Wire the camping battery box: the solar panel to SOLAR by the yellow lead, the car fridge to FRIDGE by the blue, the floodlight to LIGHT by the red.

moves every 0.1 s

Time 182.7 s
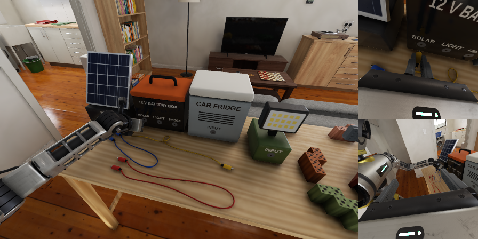C539 R551535274406507534534505594110e595595223 L453612380517567572597500477014e402582282

L503500504499500501500
L503500504
L502500505
L501500505499500500500
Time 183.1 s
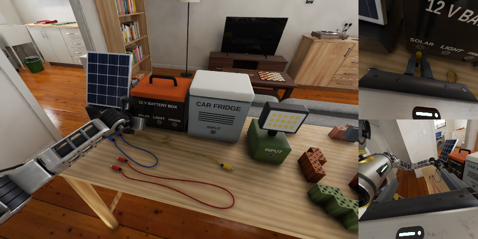C539 R551535274406507534534505594110e595595223 L454612383517568572597500477014e404582284

L501500505
L501500505
L502500505
L502500505
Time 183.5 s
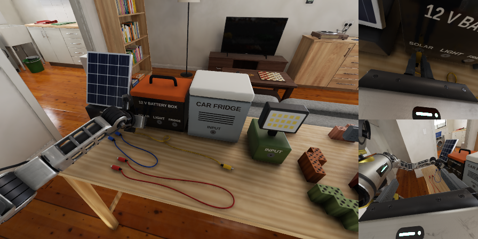C539 R551535274406507534534505594110e595595223 L455612385517568571597500477014e405582286

L501500506
L501500507
L501501508
L502501509
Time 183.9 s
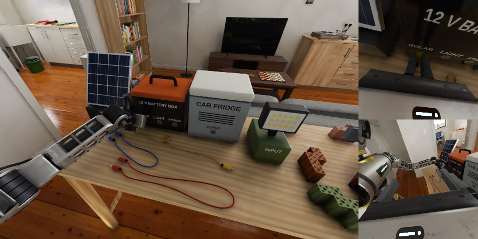C538 R551535274406507534534505594110e595595223 L455612386517569571597500477014e406582288

L502501510
L502501509
L500501501500500500500
L500501501501500500500
